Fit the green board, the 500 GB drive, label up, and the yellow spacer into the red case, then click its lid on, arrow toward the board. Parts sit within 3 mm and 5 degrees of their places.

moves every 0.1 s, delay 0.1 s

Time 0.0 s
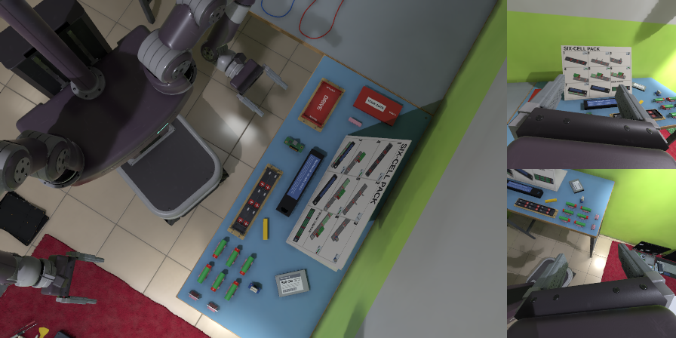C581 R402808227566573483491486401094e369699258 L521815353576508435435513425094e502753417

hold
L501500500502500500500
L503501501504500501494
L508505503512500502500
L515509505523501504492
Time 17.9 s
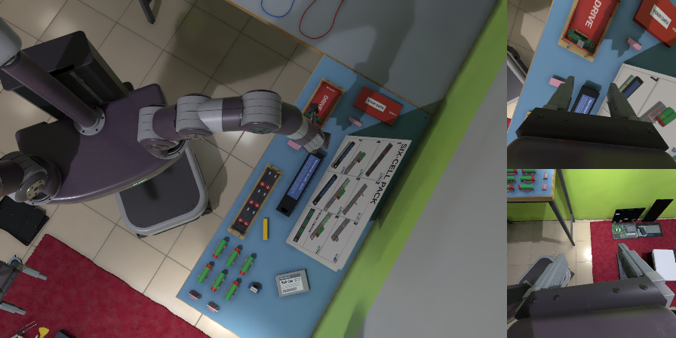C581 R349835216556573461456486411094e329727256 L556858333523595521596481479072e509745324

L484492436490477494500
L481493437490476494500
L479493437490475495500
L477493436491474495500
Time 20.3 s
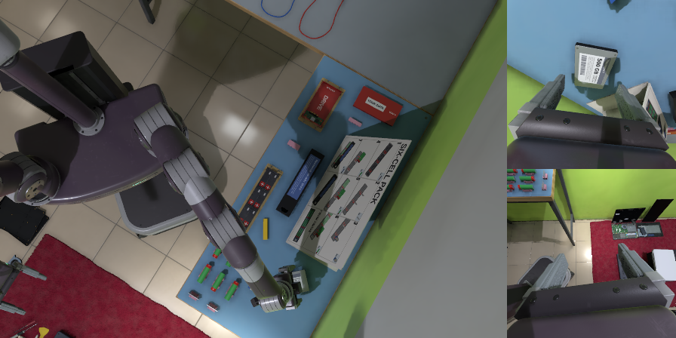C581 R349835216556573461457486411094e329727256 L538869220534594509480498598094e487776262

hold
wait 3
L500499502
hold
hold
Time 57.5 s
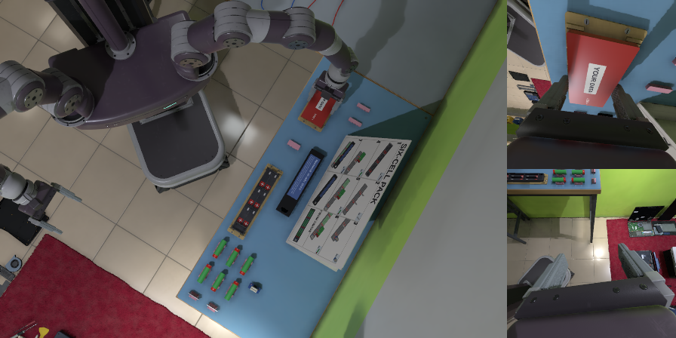C581 R371835271556573462458486410094e350727311 L564875369482594470586500449080e533767386

L499501500
L499498500
L499497500
hold
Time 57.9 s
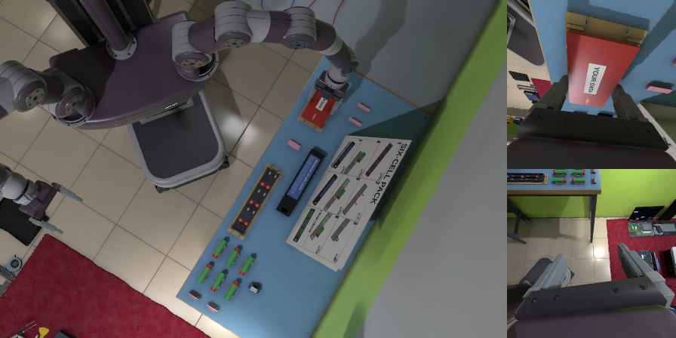C581 R371835271556573462458486410094e350727312 L564875369482594470586500449080e532767386

L499499500
L499501500
hold
L499501500
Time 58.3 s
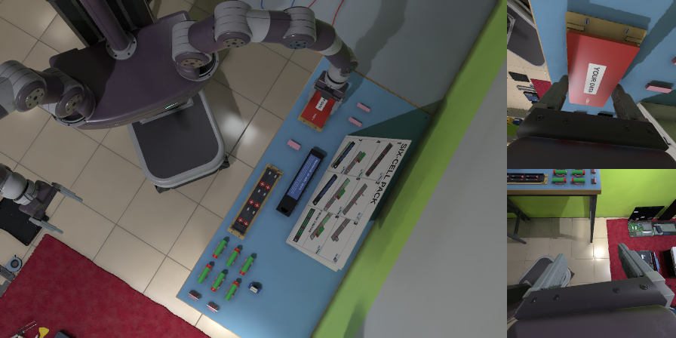C581 R371835272556573462458486410094e350727312 L564875369483594470586500449080e532767386

hold
hold
L499500500500500500514
hold
L500499501
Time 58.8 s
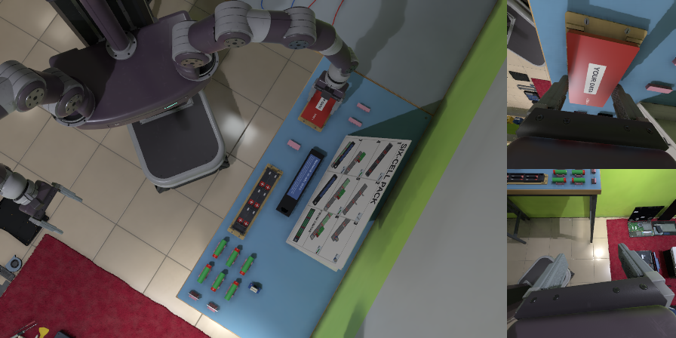C581 R371835272556573462458486410094e350727312 L564875369482593469586500449092e533767386

L500498501
L500496500
L499492500
L499482500
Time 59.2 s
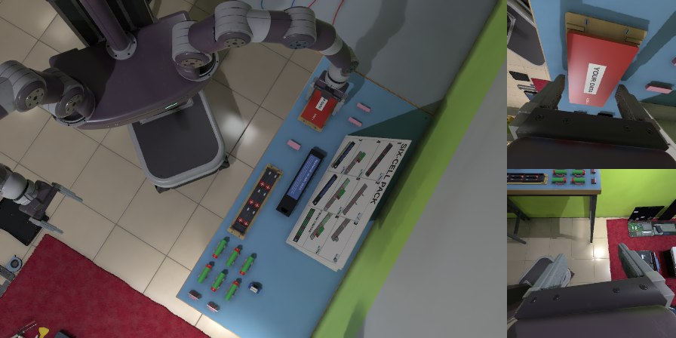C581 R371835271556573462458486410094e350727312 L564875369482594470586500449094e533767386

L497472501
L491467502
L486466503
L483465503
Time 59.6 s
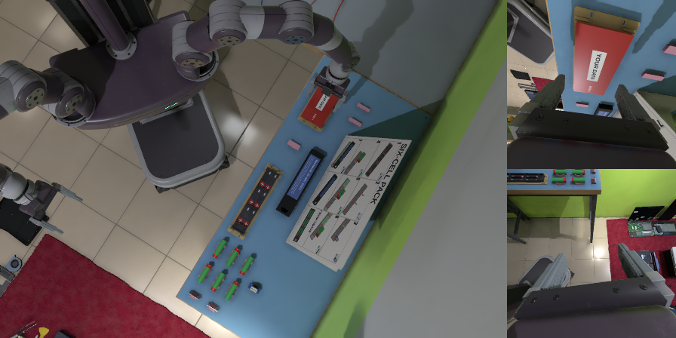C581 R371835271556573462458486410094e350727311 L562865369483594470586500449094e529758386

L482467503
L485475503
L489485502
L494493501
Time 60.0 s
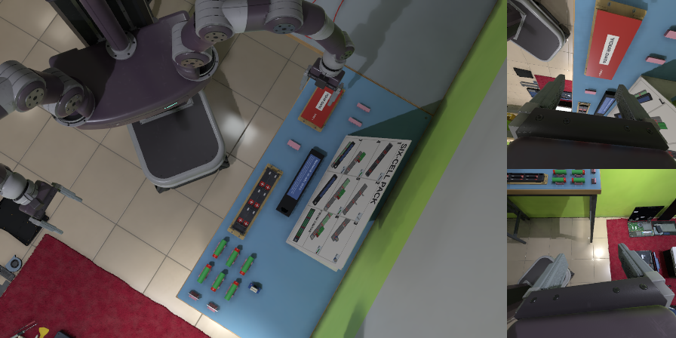C581 R371835271556573462458486410094e350727311 L555852370483594470586499449094e521745386

hold
hold
hold
hold
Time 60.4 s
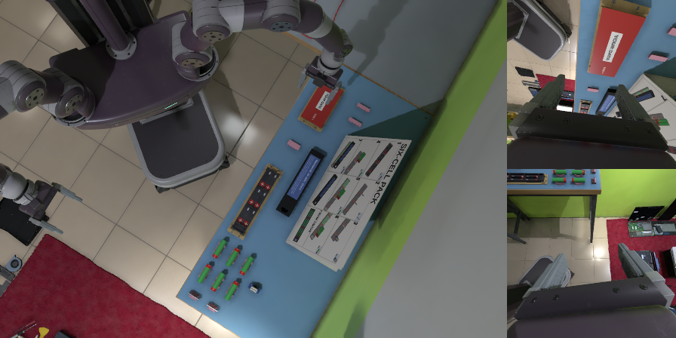C581 R371835271556573462458486410094e350727312 L554850371482594470586500449094e520744386

hold
hold
hold
hold
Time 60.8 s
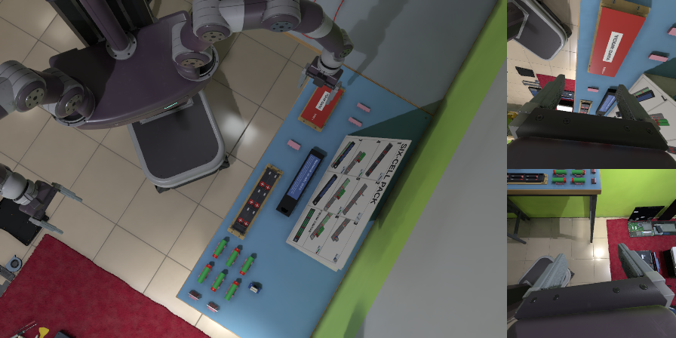C581 R371835271556573462458486410094e350727312 L554850371482594470586500449094e520744386

hold
hold
hold
hold
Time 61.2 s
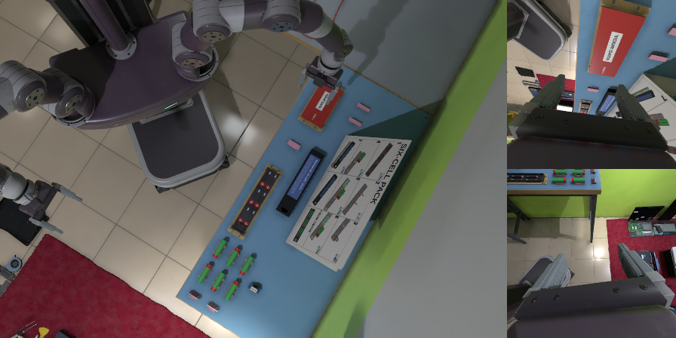C581 R371835271556573462458486410094e350727312 L554850371482594470586500449094e520744386

done
